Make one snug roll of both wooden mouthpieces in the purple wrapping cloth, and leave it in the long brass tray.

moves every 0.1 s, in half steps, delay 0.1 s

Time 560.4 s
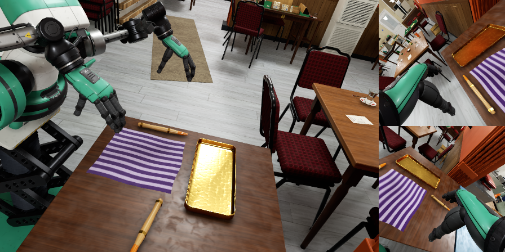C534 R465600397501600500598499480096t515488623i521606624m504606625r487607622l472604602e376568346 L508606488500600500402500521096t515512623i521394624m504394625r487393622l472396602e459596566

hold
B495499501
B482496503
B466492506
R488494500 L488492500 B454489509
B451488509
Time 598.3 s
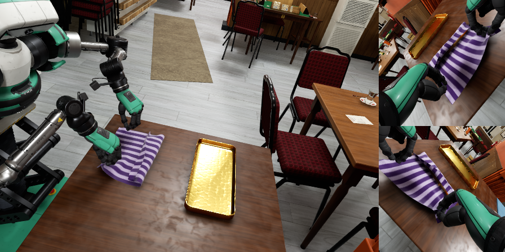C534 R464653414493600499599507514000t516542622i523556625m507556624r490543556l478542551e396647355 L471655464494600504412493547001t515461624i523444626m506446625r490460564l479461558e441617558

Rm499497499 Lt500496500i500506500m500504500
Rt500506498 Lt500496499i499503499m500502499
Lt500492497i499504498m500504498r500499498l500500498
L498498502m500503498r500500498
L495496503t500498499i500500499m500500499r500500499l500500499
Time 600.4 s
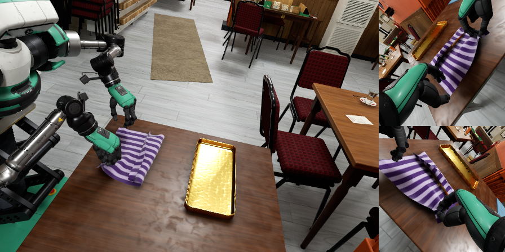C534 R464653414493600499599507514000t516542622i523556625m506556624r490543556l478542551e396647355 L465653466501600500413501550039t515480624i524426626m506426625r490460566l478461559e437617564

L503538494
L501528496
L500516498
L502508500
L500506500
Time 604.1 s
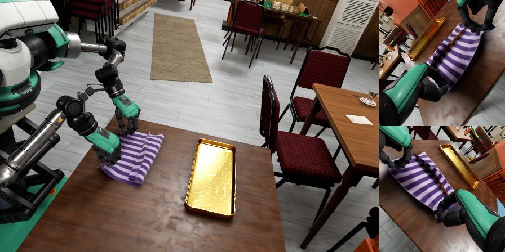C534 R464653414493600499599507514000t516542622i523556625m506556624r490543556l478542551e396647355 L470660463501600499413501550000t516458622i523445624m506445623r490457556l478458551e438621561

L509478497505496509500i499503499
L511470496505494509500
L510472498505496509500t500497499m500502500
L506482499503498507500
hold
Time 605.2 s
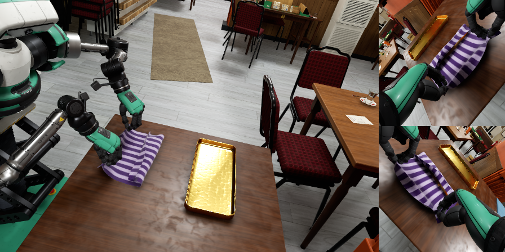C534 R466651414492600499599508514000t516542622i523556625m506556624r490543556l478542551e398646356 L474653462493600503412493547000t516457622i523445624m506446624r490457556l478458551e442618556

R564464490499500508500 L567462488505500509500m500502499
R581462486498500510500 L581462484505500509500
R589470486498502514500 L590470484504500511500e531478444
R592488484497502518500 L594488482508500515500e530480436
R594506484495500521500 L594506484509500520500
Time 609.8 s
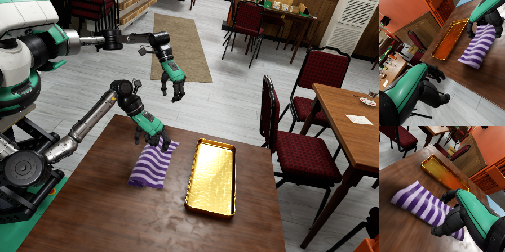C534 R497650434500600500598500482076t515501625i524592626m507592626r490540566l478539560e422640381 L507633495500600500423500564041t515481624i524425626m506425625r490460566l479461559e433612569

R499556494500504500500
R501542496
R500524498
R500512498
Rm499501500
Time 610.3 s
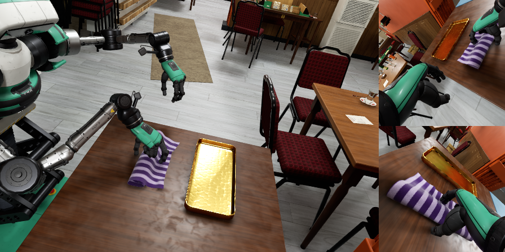C534 R497658433501600500598499480076t515501625i524592626m507592625r490540566l478539560e419645380 L507633495500600500423500564041t515481624i524425626m506425625r490460566l479461559e433611569

hold
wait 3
R500502500t500504500i500495500m500494501
R500498500t500510500i500490500m500488501
Rt500510500i500489500
R498498500t500510500i500489500m500488500
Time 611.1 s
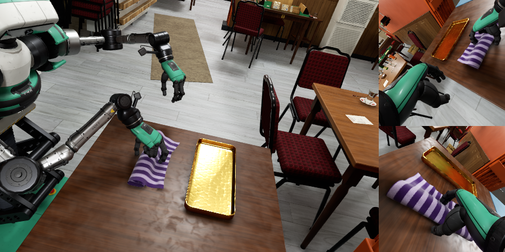C534 R497658433501600500598499480062t515507625i524585626m506585626r490540566l478539560e420644380 L507633495500600500423500564041t515481624i524425626m506425625r490460566l479461559e433612569

Rt500509500i500488500m500488500
Rt500509500i500488500m500487500
Rt500510500i500487500m500487500
Rt500498499i499486499
Rt501506499i499496499m500496498r500500499l501500499 L500500500
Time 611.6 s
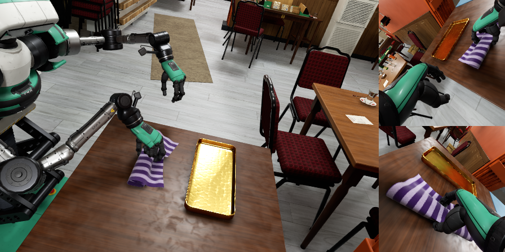C534 R497658433500600500598500480044t514512625i525571627m507571627r490540566l478539560e420644380 L507633495500600500423500564041t515481624i524425626m506425625r490460566l479461559e433612569

R500500500t501510498i499496498m499496497r500500497l501500497
Rt501512499
Rm500497499r500500497l500500497
Rr500500497
Rl500501498
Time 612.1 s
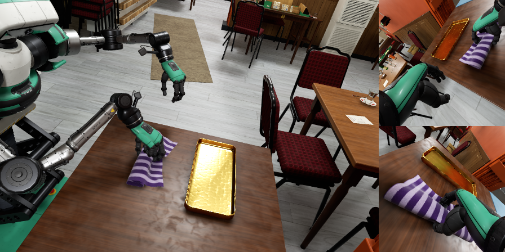C534 R497658433500600500598500480043t514511624i524570625m506570625r490540562l479539556e420644380 L507633495500600500423500564041t515481624i524425626m506425625r490460566l479461559e433612569

Rr500501498
Rl500501499
R498494500r500501499
R498488500
R500478500t501509500
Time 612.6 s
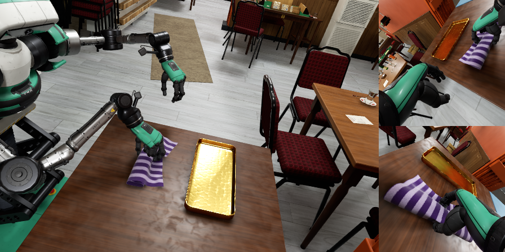C534 R497657433500600500598500480042t514513624i524569625m507570626r490541560l478541554e420644380 L507633495500600500423500564041t515481624i524425626m506425625r490460566l479461559e433612569

R500468500
R500466500
R500474500
R500486500
hold
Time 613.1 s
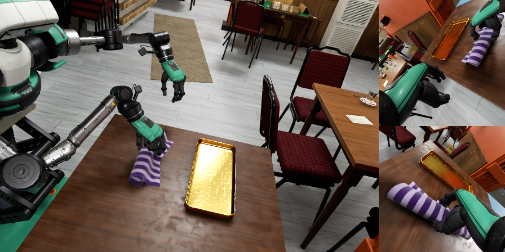C534 R497651433500600500598500480042t515513625i524569625m507570626r490541560l478541554e422641381 L507633495500600500423500564041t515481624i524425626m506425625r490460566l479461559e433612568

hold
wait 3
B501500500
B503500500
B505500500
B506500500
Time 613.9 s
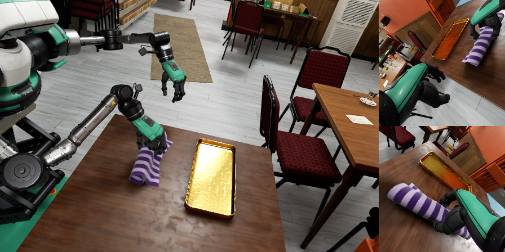C534 R498651433500600500598500480042t515513625i524569625m507570626r490541560l478541554e423641381 L508633495500600500423500564041t515481624i524425626m506425625r490460566l479461559e434612568

B507500500
B509500500
B510500500
R500498500 B511500500
B511500500
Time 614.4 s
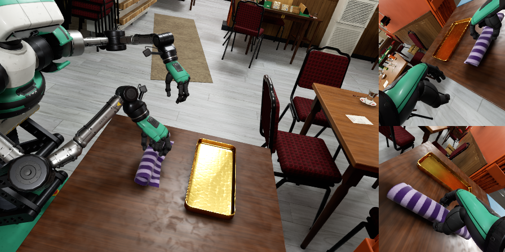C534 R503651432500600500598500480042t515513625i524569625m507570626r490541560l478541554e427641380 L513633494500600500423500564041t515481624i524425626m506425625r490460566l479461559e438612568

B511500500
B510500500
B510500500
B509500500
B507500500
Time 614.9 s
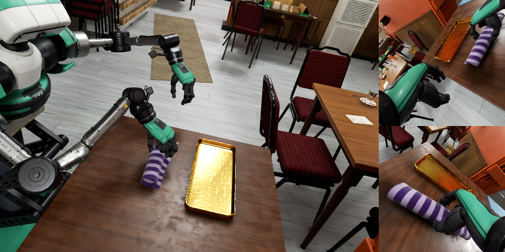C534 R508651431500600500598500480042t515513625i524569625m507570626r490541560l478541554e432641379 L518633493500600500423500564041t515481624i524425626m506425625r490460566l479461559e443612567

B506500500
hold
B502500500
hold
hold
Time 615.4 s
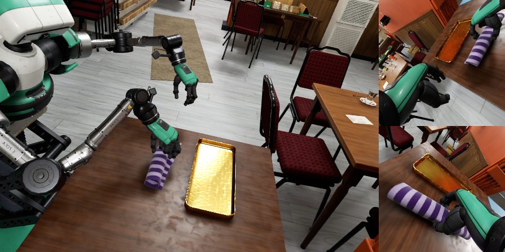C534 R509651431500600500598500480042t515513625i524569625m507570626r490541560l478541554e434641379 L519633493500600500423500564041t515481624i524425626m506425625r490460566l479461559e445612566

R509494493500498498500
R523490483499496496500
R545484471499492494500
R561480461498488490500
R573482463499490492500
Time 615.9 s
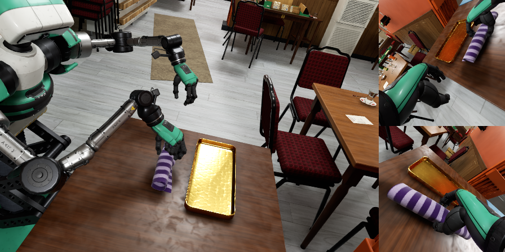C534 R517648426504600499599496485042t515513625i524569625m507570626r490541560l478541554e435639378 L519633493500600500423500564041t515481624i524425626m506425625r490460566l479461559e445612566

R577488472499494494500
R581494484
R583496489
R578498490
R572504491
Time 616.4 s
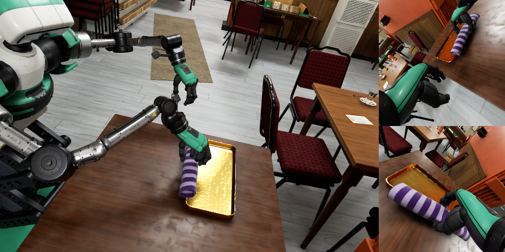C534 R538647421506600499599494488042t515513625i524569625m507570626r490541560l478541554e441631385 L519633493500600500423500564041t515481624i524425626m506425625r490460566l479461559e445612566

R558514493
R545524495
R533526495
R529522496
R527518498
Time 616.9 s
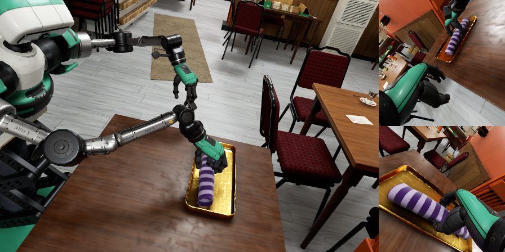C534 R549652419506600499599494488042t515513625i524569625m507570626r490541560l478541554e444626393 L519633493500600500423500564041t515481624i524425626m506425625r490460566l479461559e445612566

R527518498
R525516498
R519514497
R510506498
hold
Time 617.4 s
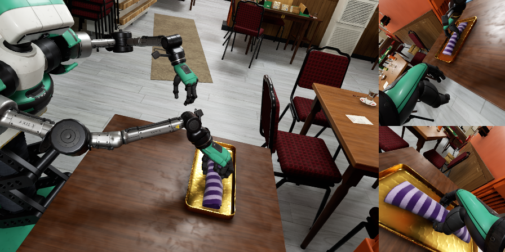C534 R554656419507600499599493488042t515513625i524569625m507570626r490541560l478541554e446622399 L519633493500600500423500564041t515481624i524425626m506425625r490460566l479461559e445612566

hold
hold
Rt501506499i499501500m500501499r500500501l501500501
Rt501500500i500509500m500509500r500500503l500500502
R500500500t500497500i500514500m500513500r500500504
Rt500495500i500512500m500512500l500500502
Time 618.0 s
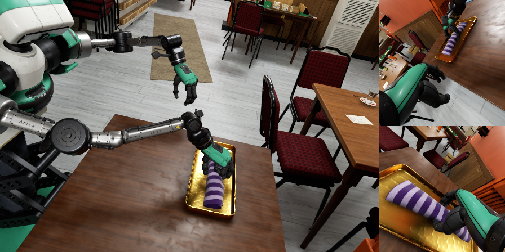C534 R554656419507600499599493488050t515513624i524577625m507578625r490541562l478541556e446622399 L519633493500600500423500564041t515481624i524425626m506425625r490460566l479461559e445612566

Rm500507500r500500502l500500502
Rm500502500r500500502
hold
R500498500r500499501l500499501
R500488500r500499501
R498474500
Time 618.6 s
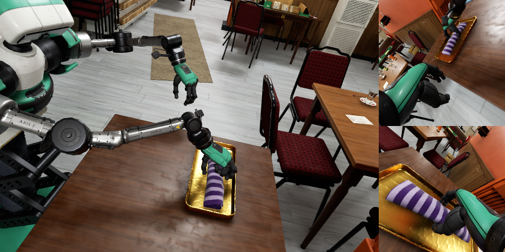C534 R555656419507600499599493488060t515509624i524584625m507584625r490541565l478540558e446622399 L519633493500600500423500564041t515481624i524425626m506425625r490460566l479461559e445612566

R498454500l501499501
R494440497
R483434493
R466438485500500502500e495498457
R443444475499500504500e486514435
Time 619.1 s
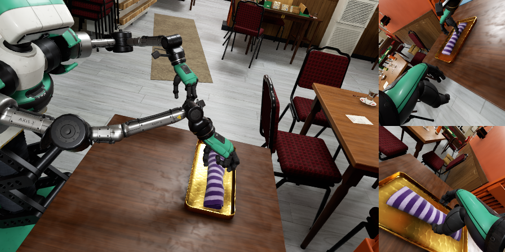C534 R552643418507600499599493488060t515509624i524584625m507584625r490540566l479539560e446619395 L519633493500600500423500564041t515481624i524425626m506425625r490460566l479461559e445612566

R424448468501500506500
R411450462501500506500
R411450462501500508500
R416456465501500508500
R426460468501500508500
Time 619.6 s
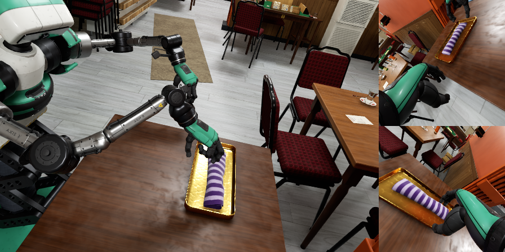C534 R533630409503600499599497487060t515509624i524584625m507584625r490540566l479539560e440624377 L519633493500600500423500564041t515481624i524425626m506425625r490460566l479461559e445612566

R445470477
R464480486
R483492493
hold
hold
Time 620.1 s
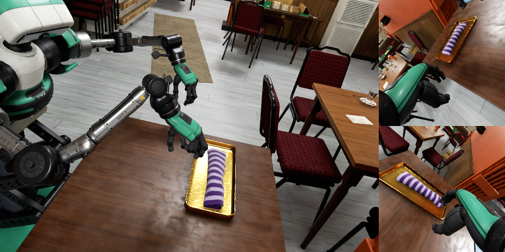C534 R523625405501600500599499488060t515509624i524584625m507584625r490540566l479539560e438625373 L519633493500600500423500564041t515481624i524425626m506425625r490460566l479461559e445612566

hold
hold
hold
hold
hold
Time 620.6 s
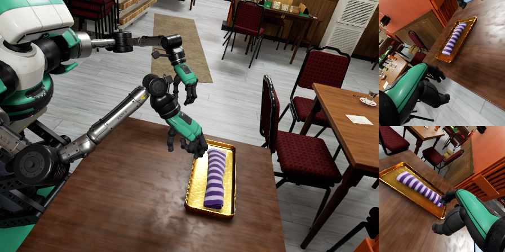C534 R523625405500600500599499488060t515509624i524584625m507584625r490540566l479539560e438625373 L519633493500600500423500564041t515481624i524425626m506425625r490460566l479461559e445612566

hold
hold
hold
hold
hold
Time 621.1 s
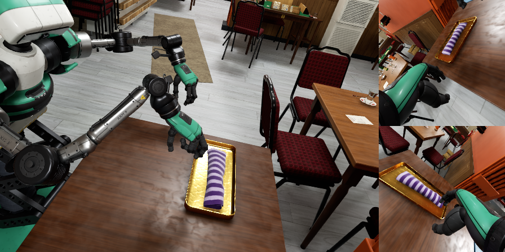C534 R523625405500600500599499488060t515509624i524584625m507584625r490540566l479539560e438625373 L519633493500600500423500564041t515481624i524425626m506425625r490460566l479461559e445612566

done
